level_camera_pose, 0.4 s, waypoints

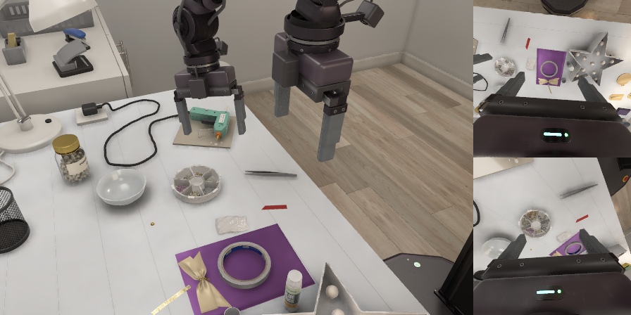R -50 430 658, 13 97 -21, 95 -18 -27, 110. L 90 293 447, 0 100 0, 39 0 -92, 110. Camera 573, 0 61 79, 100 1 0
R487607414513597479595482473110 L522573362500600500539500408110

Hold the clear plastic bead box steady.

R475598424500600500599500487110
